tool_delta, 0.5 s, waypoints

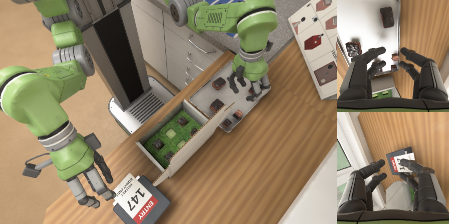R -168 464 22, 30 79 -54, -38 61 69, 32, tips 18 -24 146, 18 24 147, -18 24 147, -18 -24 147. L 232 553 327, 20 97 -15, 63 -25 -74, 31, tips 18 24 146, 18 -24 147, -18 -24 147, -18 24 146. Base. Camera 652, -4 91 42, 100 4 0

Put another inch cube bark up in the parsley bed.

R500500500500500500501t500500501i500500500m500500500r500500500 L492494510512492420499t500500500i500500500m500501499r500499499 B500500500
